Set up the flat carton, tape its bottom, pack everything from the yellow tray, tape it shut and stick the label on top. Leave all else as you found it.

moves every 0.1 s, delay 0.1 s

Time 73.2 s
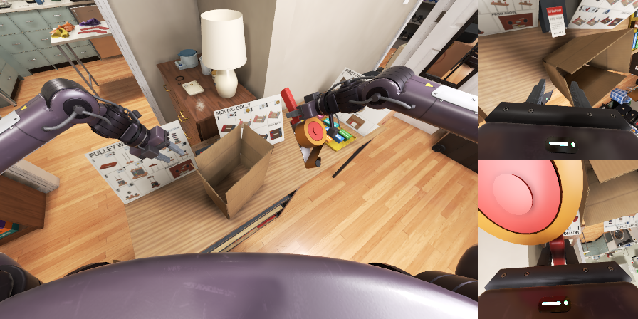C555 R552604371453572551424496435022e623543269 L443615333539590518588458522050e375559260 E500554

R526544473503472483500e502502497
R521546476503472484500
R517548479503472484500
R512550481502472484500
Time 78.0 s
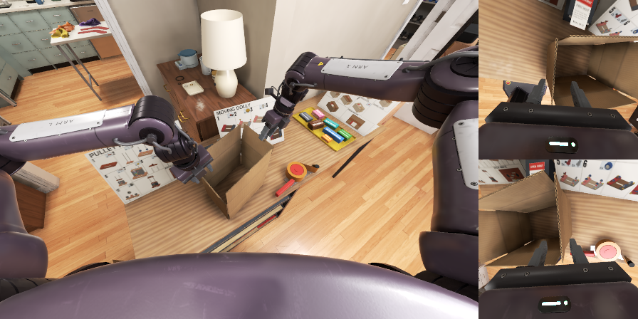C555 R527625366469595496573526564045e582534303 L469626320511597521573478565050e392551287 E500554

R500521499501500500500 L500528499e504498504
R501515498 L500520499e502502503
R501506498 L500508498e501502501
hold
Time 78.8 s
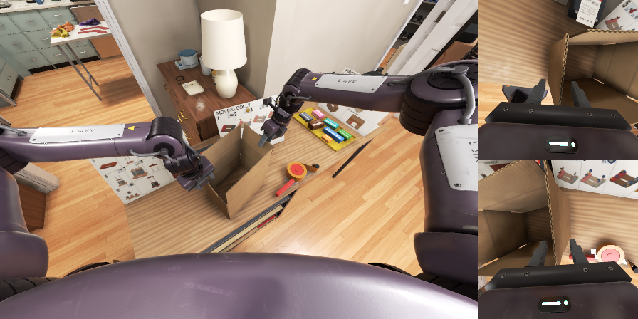C555 R527633366469595497573526564045e582538304 L469637320510597520573479565050e393551288 E500554

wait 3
L501499499500500500460
L501499499500500500460
L500499499500500500460
hold
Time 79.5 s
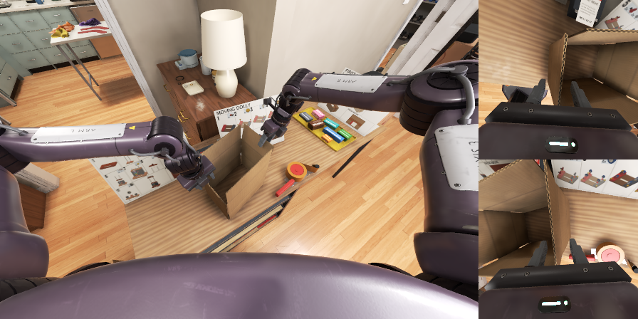C555 R527633366469595497573526564045e582538304 L469637320510597520573479565045e393551288 E500554

L500499498500500500460
L500499498500500500470
hold
hold
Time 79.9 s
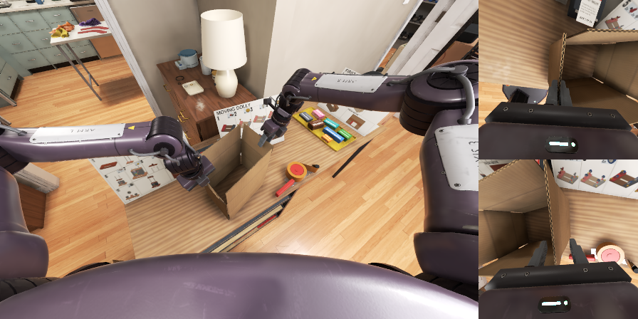C555 R527633366469595497573526564045e582538304 L469637319510597520573479565003e393550288 E500554

hold
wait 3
R499498497
R496495494
R491492490498499499500
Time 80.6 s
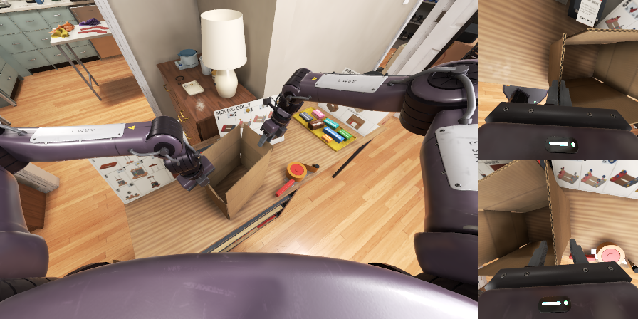C555 R526632365469595497573526564045e582537304 L469637319510597520573479565003e393550288 E500554

R484492484496499497500
R480495481492497497500
R479499479487494499500 L500500499501498499500
R480505479483492500500 L501499499501496499500
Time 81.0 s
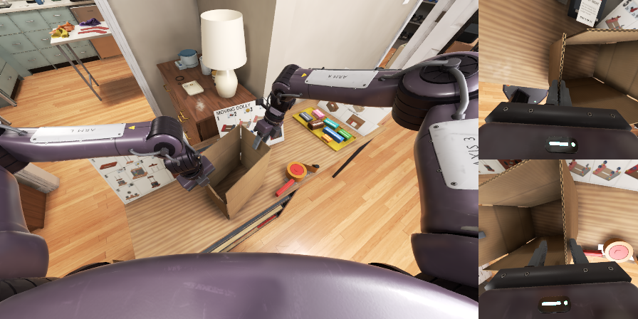C555 R518630358473595483570531564045e574536306 L469637319510597520573479565003e393551288 E500554

R483512479481491501500 L501499500501495500500
R487517482483491504500 L502500500501494500500
R493523487487493507500 L502500501501493499500
R499524493491496509500 L502500500501494499500
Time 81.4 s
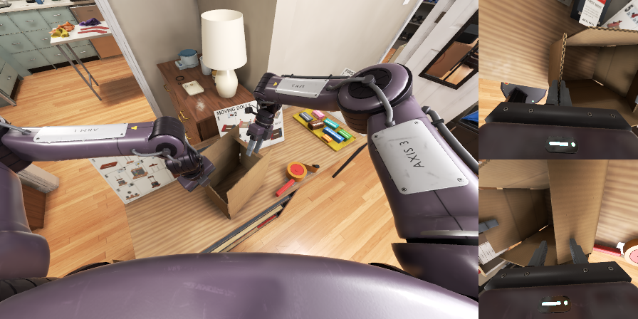C555 R513636352472586458560550562044e556544309 L469637319509597521568479570003e394551289 E500554

R505520498493498508500
R507513501496499505500 L501499498500498500500
hold
R504503499500500501500
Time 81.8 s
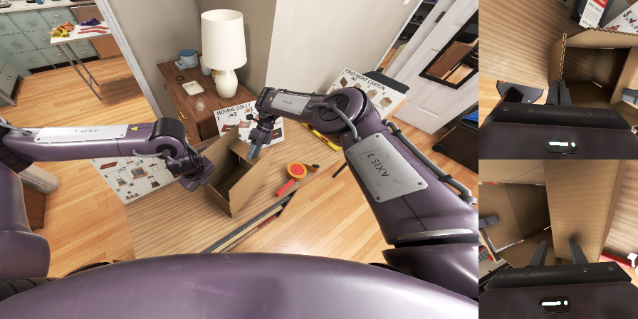C555 R513642352466581451555559560044e551552309 L469637319509597522566477572003e394551289 E500554

L499500498
hold
L500499498499500501540
L500499498499500501540
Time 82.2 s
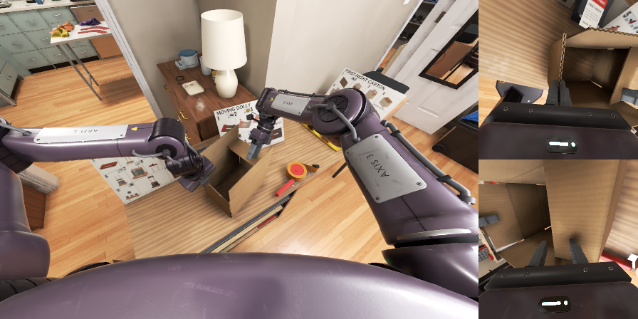C555 R513642352465580451554560560044e552552309 L469637320509597522566478572003e394551289 E500554

L500499498500499501540
L500499498500499500540
L501500499500500500540
L501500499500501500540
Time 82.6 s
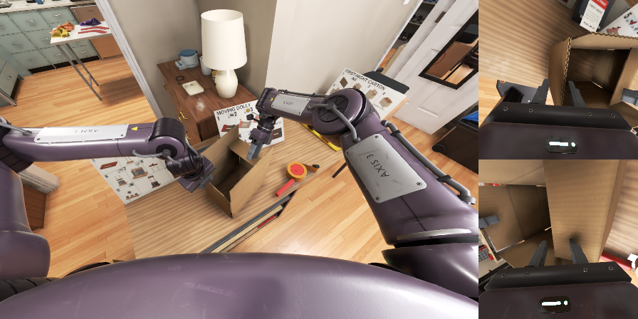C555 R513642352465580451554559560044e552552309 L469637319509597522565478572044e394551289 E500554

L501499499500500500540
L501499499499500500540
L501499499500500500537
hold
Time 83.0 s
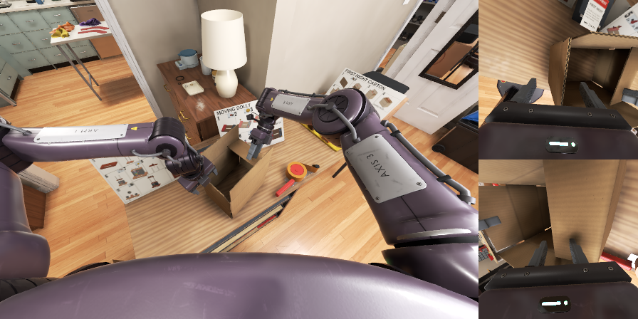C555 R513642352465580451554559560044e552552309 L469637319509597522566478572101e394551289 E500554

L501500499
hold
R503503498501501500500 L500499504499500502500
R502505498502503501500 L497497511498500504500e510492509
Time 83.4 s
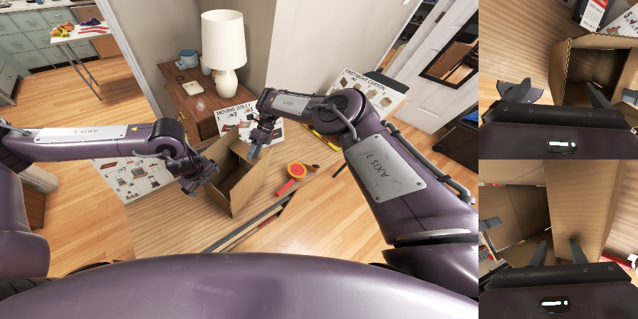C555 R513642352465580452554559560044e553552310 L469637320508597521566479572110e395551290 E500554

R502506498503504502500 L495496518498499506500e515485512
R502508498503503502500 L493496521498499507500e518480513
R502507498504505504500 L493496519498499506500e517481511
R502505497507508508500 L494496516499499505500e516485509
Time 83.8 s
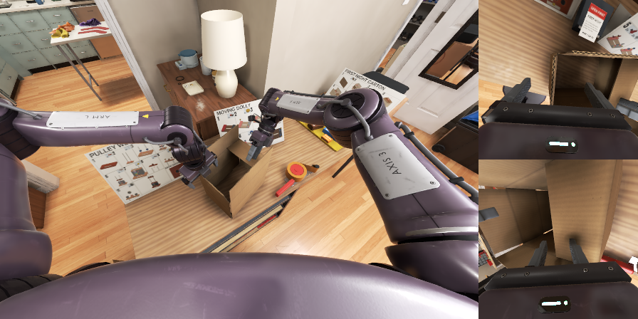C555 R513644352459581458555559559044e561552309 L465636328499598518566487574110e401543294 E500554

R503502498509510510500 L500496514498499507500e525487514
R503501498509510510500 L508494515496499511500e541485521
R502500498508509509500 L515491518497499510500e550481521
R501501498506507506500 L520491520499499505500e545479514
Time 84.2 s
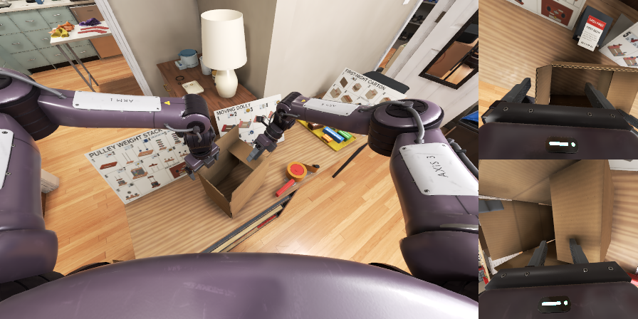C555 R513644352444578474555559559044e583556304 L467633336486598513566500575110e415536301 E500554

R500501499504504504500 L521495522e539483509
L520500524e535493508
L520507524
L520513523
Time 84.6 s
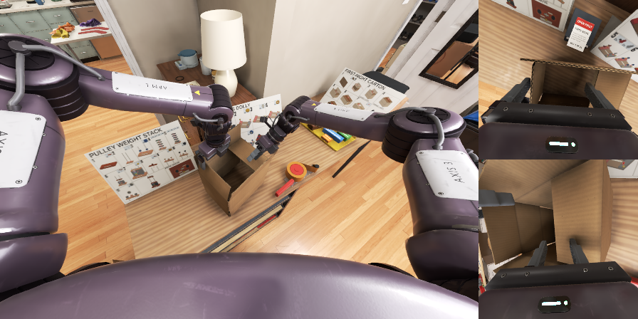C555 R513643352441578479555558560045e587557303 L476633347484598513566501575110e430532305 E500554

L519516518
L515515512
L509511507
L504505502
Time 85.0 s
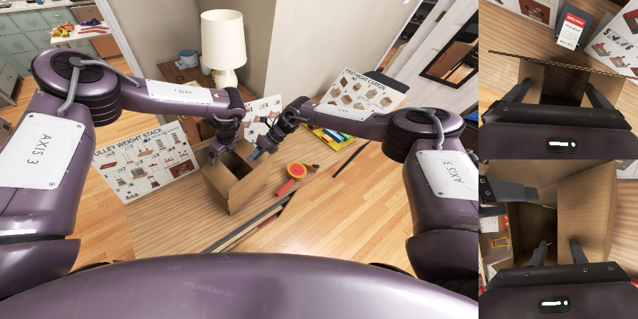C555 R513644352441578479555558560045e587557303 L482639353484598513566501575110e439537307 E500554

hold
hold
L505505502501502499500
L510509506500504499500
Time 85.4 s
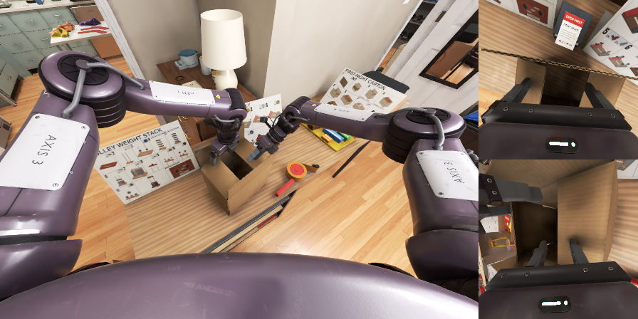C555 R513644352441578479555558560045e587557303 L483640354484598513567501574110e440538307 E500554

L513513509500506499500
L513517509501507499500
L509518506
R500499498 L505516503501502499500
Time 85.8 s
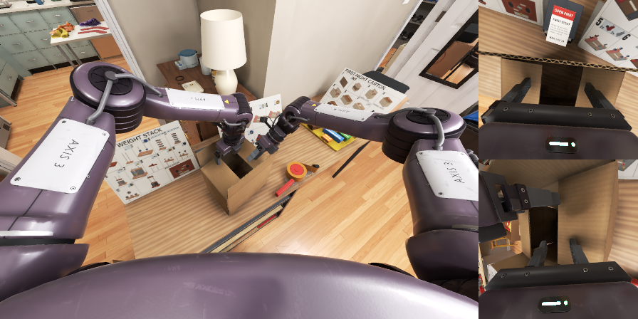C555 R513644352440577479555558560045e587557303 L488647357485598514573501569110e446542308 E500554

R501488499 L501509501
R502473500
R503457503502502500500
R504447502503504501500
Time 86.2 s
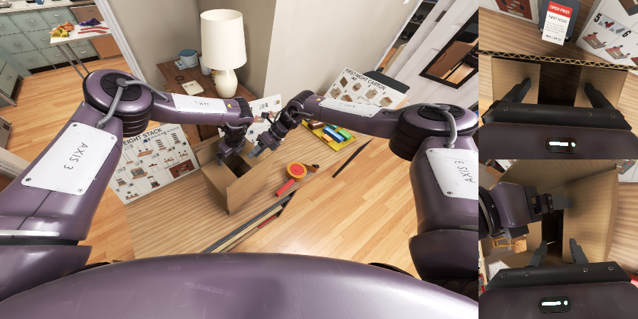C555 R514633352440578480556558560045e591552301 L489648358486598515573501568110e447544308 E500554

R505448491505506501500
R506456477508507501500
R506474462509508501500
R505491452508507501500
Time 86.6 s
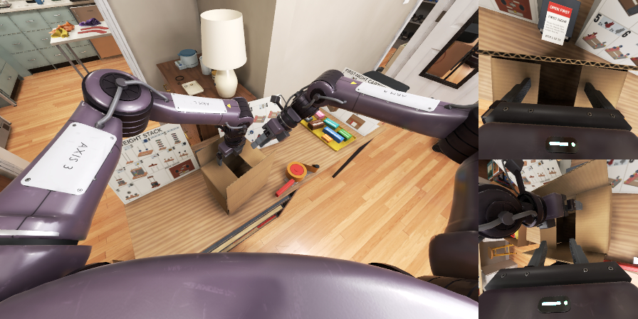C555 R517615344438578496561552559045e608547288 L489648358486598515573500568110e447544308 E500554

R503503457505505501500
R501508469502502501500
R499506484
R499502495500500500500
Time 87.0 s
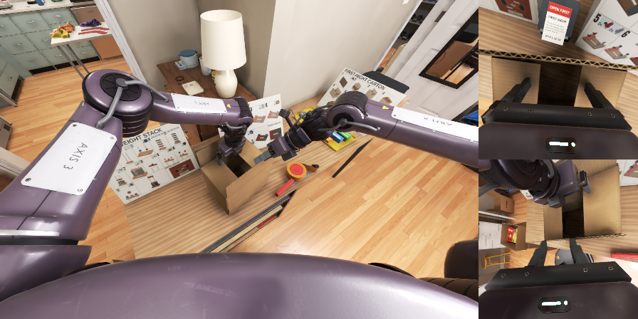C554 R518617331437577503563550559045e617550279 L488648359486598515573500568110e446544309 E500554

R498500499
hold
hold
R498501501500501500500
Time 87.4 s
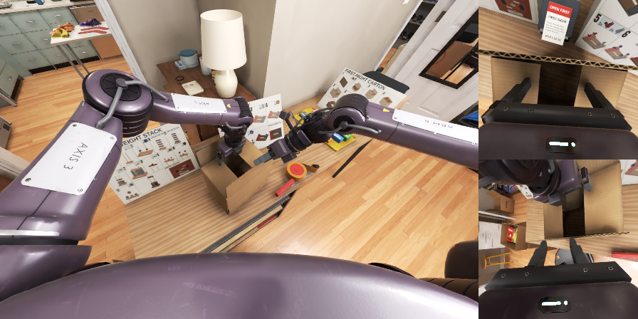C555 R518617330437577503563550559045e617550278 L488648359486598515573500568110e447544308 E500554

R496504503500502500500
R493508505
R492510506
R492508507
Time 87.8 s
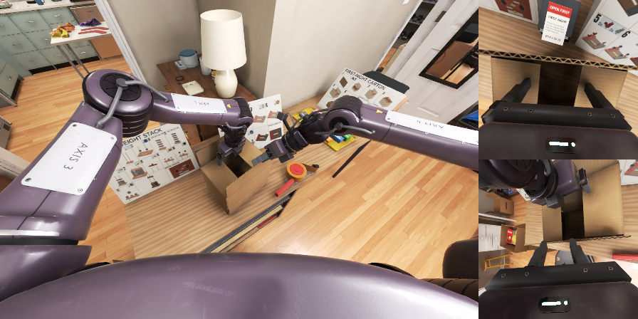C555 R516620333437577504564550558045e615552281 L488648359486598515573500568110e447544308 E500554

R490504509
R486506513501501501500
R483510517503503503500
R481515519504504504500
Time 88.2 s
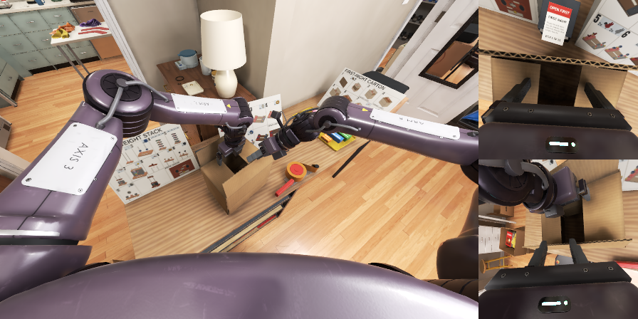C554 R510622339435575507564550558044e612553286 L488648359486598515573500568110e447544309 E500554

R482520519505505505500
R489528514505505505500
R497533507504504504500e496515502
R501536502e495515502
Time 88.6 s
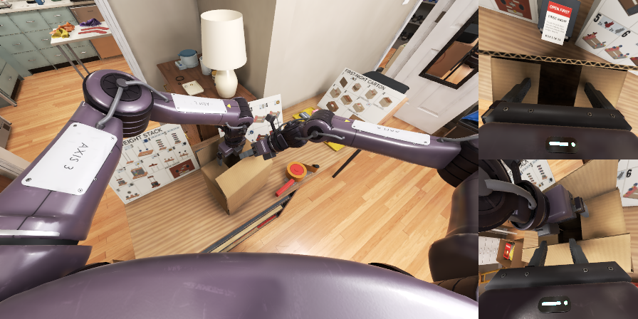C555 R505631346430569518564550558044e609560287 L489648359486598515573500568110e447544309 E500554

R500534499e493514504
R501530497e493513504
R501524497e494511503
R501515497
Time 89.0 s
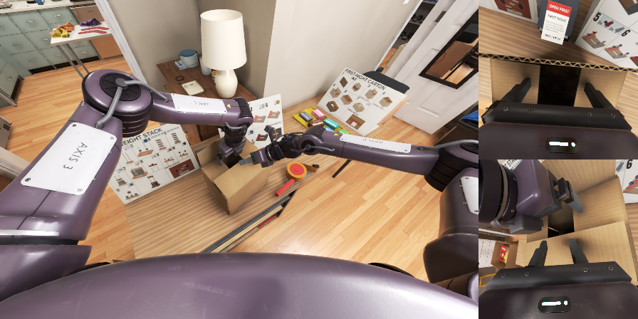C555 R505642346430569518564550558044e607565288 L489649358486598515574500568110e447544308 E500554

hold
hold
L498483498500500500460
L499465498500498499500
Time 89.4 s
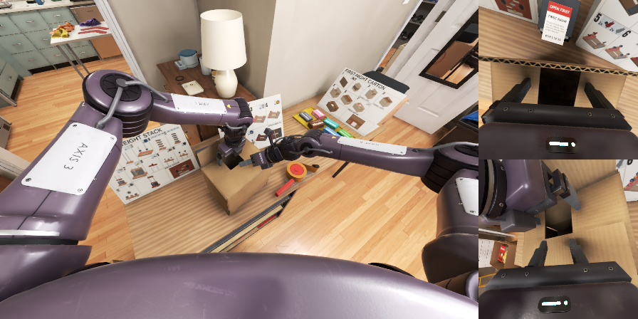C555 R505643346430569518564550558044e607565288 L488646358486598515574500568110e446542308 E500554

L500452499501486496500
L499449498502473492500e484479496
L497454497502464489500e479481495
L493463497502458487500e477483494
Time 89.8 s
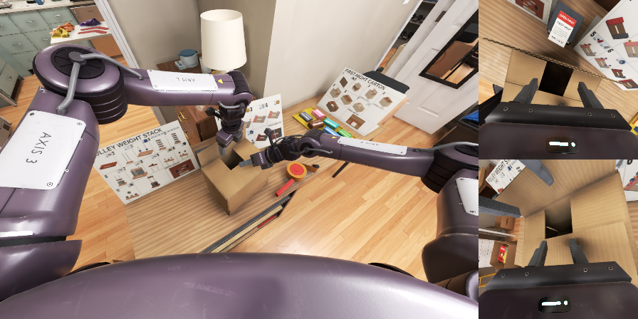C555 R505643346430569518564550558044e607565288 L488625358492599514544491589069e437533306 E500554

L485474495500456487500e470490493
L477483493499457487500e464494491
L472496491498457487500e461503491
L471508491497457487500e459515491
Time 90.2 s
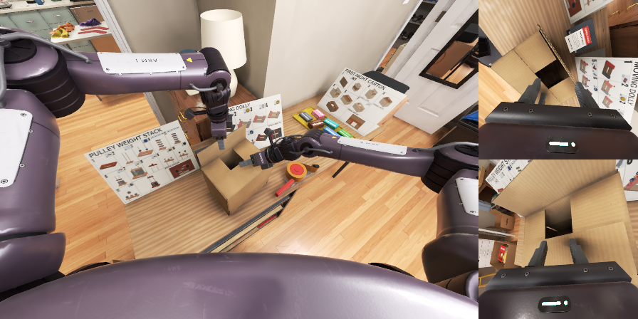C555 R505643346430569518564550558044e607565288 L480618355503599512477489597070e421529302 E500554

L477528493496460488500e469526495
L488540494495466491500
L503526488497480495500
L515505481
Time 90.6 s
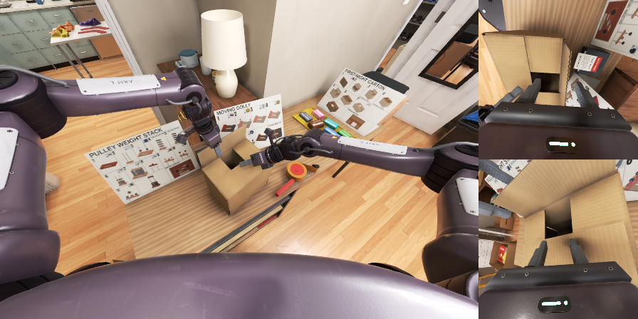C555 R505643346430569518564550558044e608565288 L475630352511599510434500575070e412540300 E500554

L520499476
L520503475500500500500
L520509478
L519516480
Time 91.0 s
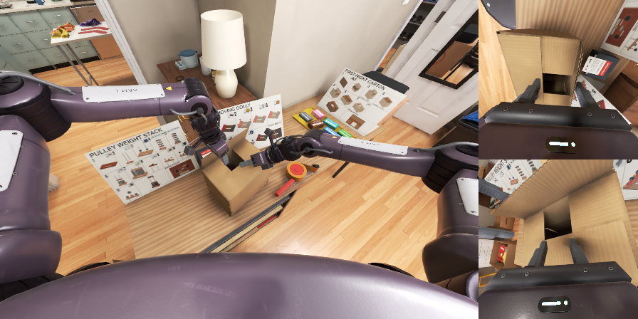C554 R506644346430569518565550558044e608565289 L482631343511599511433499574070e413541302 E500554

L516523482
L513527485
L508530489
R500500499 L504530493
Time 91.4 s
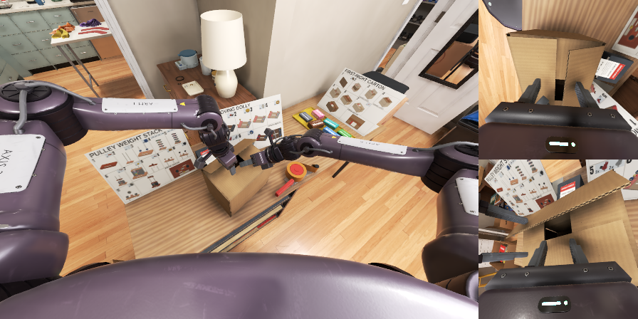C554 R505643346430569518564550558044e607565289 L488641337511599511433499574069e416547304 E500554

R502488499498501499500 L501524496
R509477498495504498500 L499517498
R531482497487509494500 L498510499
R550493496480515492500
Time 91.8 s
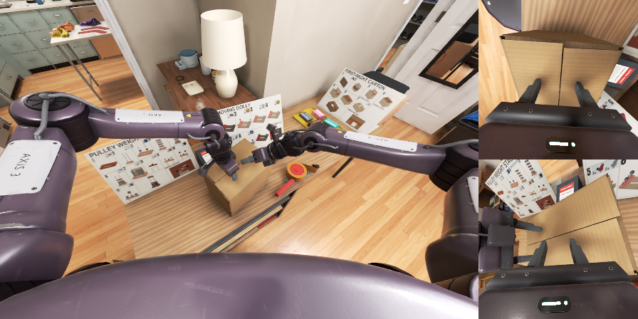C555 R512637346434574516570552548045e610561286 L489648336512599511433500574069e417551304 E500554

R557504495478520491500
R556513494478522490500
R552518494479523491500e505495494
R549521495480525491500e502497498
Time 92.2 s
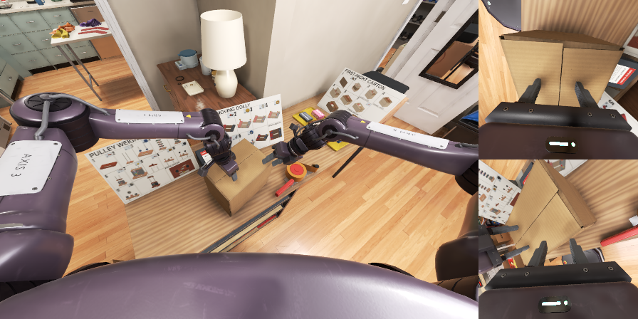C555 R536642344449586509586551505045e615557282 L489648336512599510433500574069e417551304 E500554

R548526498482526491500
R545531499483525491500
R540536502483525490500
R534541505482525489500
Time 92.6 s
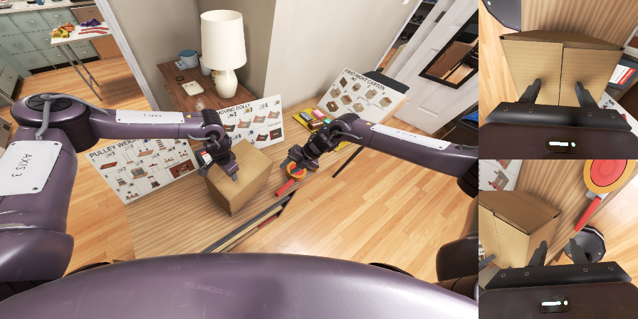C554 R556656344464593501585534459045e613560283 L489648336512599510433500574069e417551304 E500554

R527547507482524487500
R520550507482521486500
R511545504487515489500
R504535501492510492500
